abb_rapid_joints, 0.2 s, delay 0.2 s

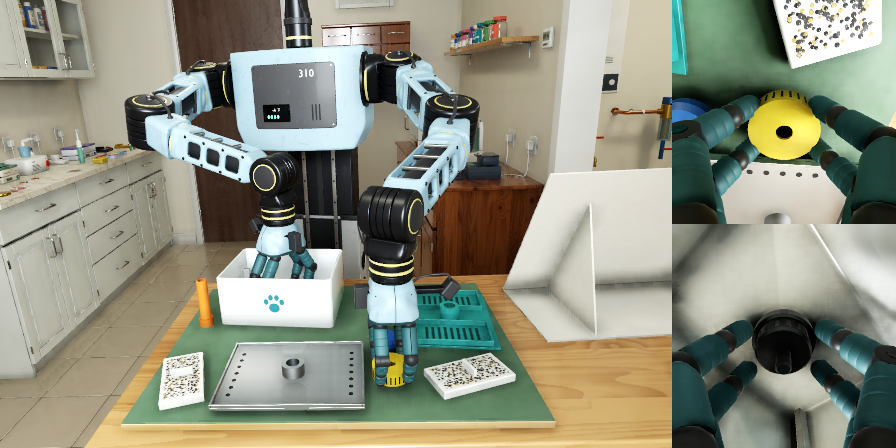R joints 78 3 -103 80 -99 74 114, 422 63 45, 0 1 -100, -83 56 1, 44, tips 18 -30 131, 19 30 131, -19 30 131, -19 -30 131. L joints 70 30 -84 48 -100 76 34, 598 282 31, 0 -1 -100, 96 27 0, 34, tips 19 25 130, 19 -25 131, -19 -25 131, -19 26 131. Torso joints 779. Base. Camera 1170 359 416, -93 -24 -29, -24 97 -4
T_ROB_R: MoveAbsJ [78.5,2.8,-103.2,79.7,-99.3,74.1,113.8], vmax, fine, tool0;
T_ROB_R: g_MoveTo 44.3;
T_ROB_R: Set_thumb [18.2,-30.3,130.9];
T_ROB_R: Set_index [18.6,30.2,130.5];
T_ROB_R: Set_middle [-18.6,29.9,131.5];
T_ROB_R: Set_ring [-18.6,-30.4,130.5];
T_ROB_L: MoveAbsJ [70.3,30.2,-83.6,48.3,-100.2,75.6,33.9], vmax, fine, tool0;
T_ROB_L: g_MoveTo 33.9;
T_ROB_L: Set_thumb [19.2,24.9,130.0];
T_ROB_L: Set_index [18.6,-25.2,130.6];
T_ROB_L: Set_middle [-18.6,-25.2,130.6];
T_ROB_L: Set_ring [-18.6,25.8,130.6];
Set_torso [779.4];
Set_base [0.0,0.0,0.0];

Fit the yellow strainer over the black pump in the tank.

T_ROB_R: MoveAbsJ [84.9,8.4,-98.8,88.7,-94.9,79.9,112.7], vmax, fine, tool0;
T_ROB_R: g_MoveTo 44.5;
T_ROB_R: Set_thumb [18.2,-30.2,131.0];
T_ROB_R: Set_index [18.6,30.4,130.5];
T_ROB_R: Set_middle [-18.6,29.8,131.5];
T_ROB_R: Set_ring [-18.6,-30.6,130.6];
T_ROB_L: MoveAbsJ [75.4,37.0,-83.3,64.7,-99.4,82.6,46.5], vmax, fine, tool0;
T_ROB_L: g_MoveTo 19.0;
T_ROB_L: Set_thumb [18.6,6.3,123.9];
T_ROB_L: Set_index [18.6,4.8,118.2];
T_ROB_L: Set_middle [-18.6,4.4,118.3];
T_ROB_L: Set_ring [-18.6,-4.4,118.3];
Set_base [0.1,-0.1,0.0];
